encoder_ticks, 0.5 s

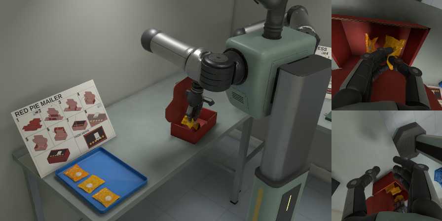R joints 99 53 -119 116 -67 5 -17, 418 -257 134, -13 10 -99, -97 21 15, 30, tips 0 -25 145, 23 23 147, 0 23 146, -23 23 147. L joints 94 8 -118 110 -67 -11 122, 419 25 96, 11 5 -99, -37 93 1, 0, tips 0 13 143, 23 5 144, 0 -5 148, -23 2 144. Torso joints 813. Base. Camera -718 1028 1051, 69 -51 -52, -58 -81 2
3173,2655,698,3363,1287,2105,1850,30,0,-25,145,23,23,147,0,23,146,-23,23,147,3115,2141,705,3297,1289,1918,3432,0,0,13,143,23,5,144,0,-5,148,-23,2,144,813,0,0,2048

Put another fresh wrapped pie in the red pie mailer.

3172,2655,697,3362,1288,2103,1850,30,0,-26,145,23,23,147,0,23,147,-23,22,146,3047,2123,650,3219,1350,1871,3376,0,0,6,141,23,4,144,0,3,144,-23,2,144,815,0,0,2048
